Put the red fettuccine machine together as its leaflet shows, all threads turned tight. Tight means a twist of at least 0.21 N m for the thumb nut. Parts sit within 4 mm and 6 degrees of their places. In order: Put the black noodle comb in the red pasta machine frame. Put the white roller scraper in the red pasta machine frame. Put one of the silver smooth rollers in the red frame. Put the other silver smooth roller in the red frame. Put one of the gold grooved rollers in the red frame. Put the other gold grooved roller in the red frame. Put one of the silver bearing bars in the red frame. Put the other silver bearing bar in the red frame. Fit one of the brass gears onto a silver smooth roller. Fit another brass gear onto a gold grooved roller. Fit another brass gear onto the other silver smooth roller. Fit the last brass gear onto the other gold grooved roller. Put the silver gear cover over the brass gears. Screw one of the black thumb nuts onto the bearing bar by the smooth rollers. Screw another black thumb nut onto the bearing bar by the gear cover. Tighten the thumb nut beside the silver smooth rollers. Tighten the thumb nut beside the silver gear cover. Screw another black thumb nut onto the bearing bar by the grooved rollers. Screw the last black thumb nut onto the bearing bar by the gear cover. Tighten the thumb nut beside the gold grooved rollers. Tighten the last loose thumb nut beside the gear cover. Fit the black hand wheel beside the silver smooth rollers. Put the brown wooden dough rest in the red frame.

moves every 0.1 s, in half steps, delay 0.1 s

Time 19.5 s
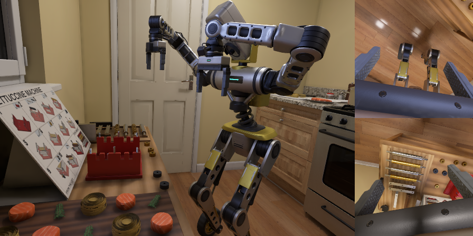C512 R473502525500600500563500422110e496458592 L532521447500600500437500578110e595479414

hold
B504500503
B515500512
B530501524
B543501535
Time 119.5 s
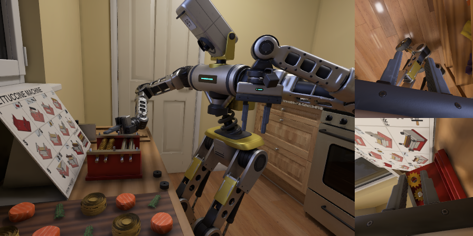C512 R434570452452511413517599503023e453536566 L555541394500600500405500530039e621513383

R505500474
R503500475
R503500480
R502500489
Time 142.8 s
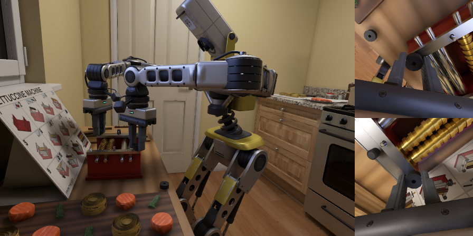C512 R432562440500600500465500406025e445501511 L473562408500600500426500567026e538503378

R500500500500620500500 L499498498500620500500
R500500500498620501500e501490504 L500498500500620500500
R500500500498612501500 L500498500500610500500
R500500500498570501500 L500498500500570500500
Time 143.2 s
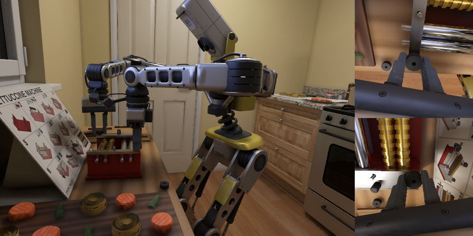C512 R432562440500600500405500468025e446499511 L473562407500600500504500600026e538504377

R500500500498526501500 L500498500500526500500
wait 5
L500496500
hold
hold
R500500500500450500510 L500496500500450500510
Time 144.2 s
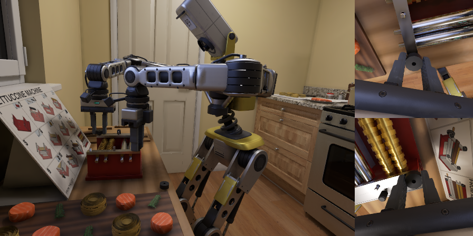C512 R432562440500600500401500489025e446499511 L473562407500600500525500597026e538504377

R500500500500400500509 L500496500500402500508e498492501
R500500500498382501500 L500498500500382500500
R500500500498382501500e498504504 L500502500500380500500
R500500500500380500500 L500502500500380500500e498494501
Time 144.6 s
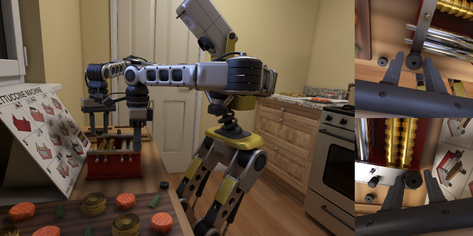C512 R432562440500600500423500436034e446500511 L472562407500600500468500595034e538503377

R500498500501380502500 L500500500500380500500
R500500500501380502500 L500500500500380500500
R500502500500380500500 L503502500500382500500
R500500500500380500500e500502500 L500500500500382500500e498492501
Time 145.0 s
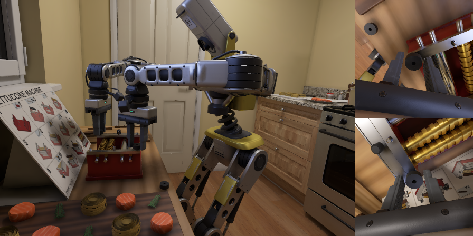C512 R432562441499600500502500400034e445502511 L472562407500600500406500534034e538502378

R500500500500380500500 L500500500500380500500
R500498500501380502500 L500500500500380500500
R500500500501382502500e500500497 L500500500500380500500
R500500500501380502500 L500500500500380500500
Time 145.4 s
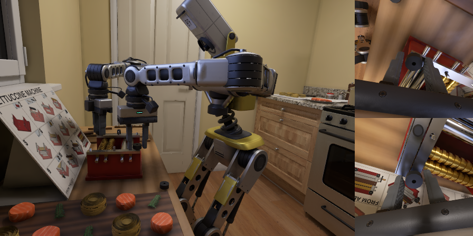C512 R432562440500600499579500439034e445503512 L473562407500600500414500449034e538501378

R500500500500380500500 L500500500500380500500e501486502
R500500500502380499500 L500500500500380500500
R498500501501380502500 L500498500500382500500
R500500500501380502500e500502500 L500500500500382500500
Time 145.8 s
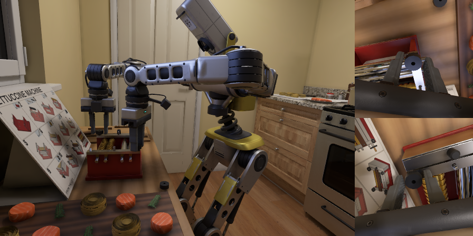C512 R432562441500600500597500523034e445504512 L472562407500600500486500401034e538499378

R500500500500382500500 L500500500500380500500
R502500499500382500500e500502500 L501500502499380498500
R500502500500380500500 L500500500499380498500
R500500500501380502500e500500497 L500500500500380500500
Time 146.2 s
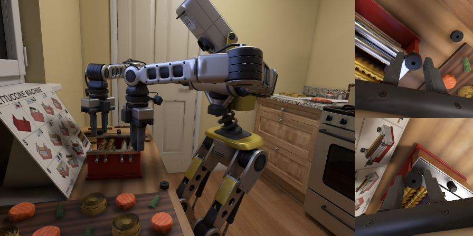C512 R432562441500600500544500590034e445505512 L473562407500600500568500427034e538498378

R500500500501380502500 L500500500500380500500
R500498500500380500500 L500500500500380500500
R500500500500380500500e500500503 L500500500500382500500
R500500500500380500500 L500500500500382500500
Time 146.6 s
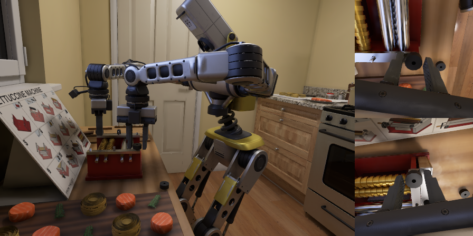C512 R432562440500600500457500590034e445505512 L473562407500600500600500507034e538497378

R500500500500396500466 L500500500500396500466e498486504
R500502500500480500500 L500500500500478500500
R500500500500568500500e500496497 L500500500500568500500
R500500500500612500500 L500500500500612500500
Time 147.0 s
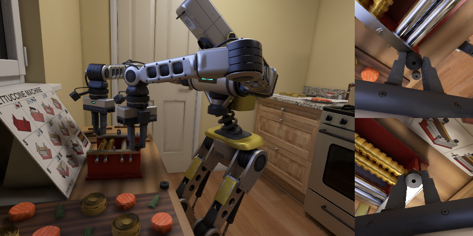C512 R432562441500600500414500551026e445506512 L473562407500600500579500562027e538495379

R500500500500620500500 L500500500500620500500
R500500500500620500500e501492502 L500500500500620500500
R500500500500620500500 L500500500500620500500
R498500501500620500500 L500500500500620500500
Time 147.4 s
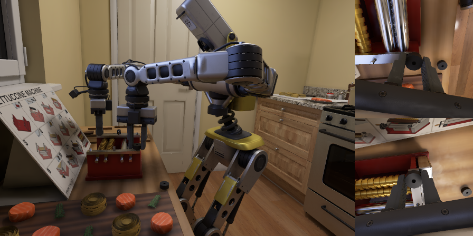C512 R432562440500600500482500598026e445505511 L472562407500600500598500481027e538497378

R498500501500620500500 L500500500500620500500
R498500501498620501500e500494503 L500500500500620500500e502500499
R498500501498620501500 L502498499500620500500
R498500501500620500500 L502498499500620500500
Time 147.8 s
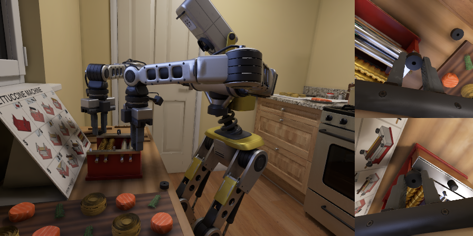C512 R432562440500600500565500576026e445504511 L472562407500600500546500411027e538499378

R498500501500620500500e501496504 L502498499500620500500
R500500503498620501500 L502498499500620500500
R500500503498620501500e498494501 L502498499500620500500
R500500503500620500500 L502498499500620500500
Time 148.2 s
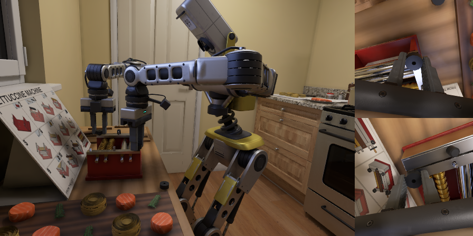C512 R432562440500600500600500497026e445503511 L472562408500600500460500408027e538500378

R501500502500620500500e501490502 L502498499500618500500
R501500502500620500500 L502498499500618500500
R501500502500620500500 L502498499500620500500
R501500502500620500500e500494503 L502498499500620500500e498502501
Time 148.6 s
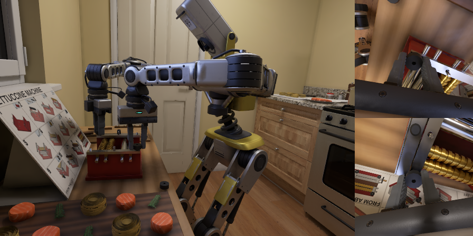C512 R432562440500600500560500420026e445502511 L472562408500600500404500473027e538502378

R501500502500620500500 L502498499500620500500
R501500502500620500500 L500498497500620500500
R501500502500620500500e501492502 L500498497500620500500
R500500500500620500500 L499498498500620500500
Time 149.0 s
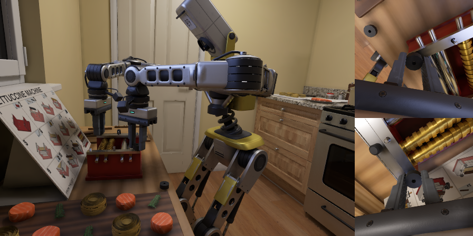C512 R432562440500600500475500403026e445501511 L473562408500600500419500558027e538503377

R502498499498620501500 L499498498500620500500e498498501
R500498500498620501500 L500498500500620500500
R502498499498612501500e501488502 L500498500500612500500
R500498500498570501500 L500498500500570500500
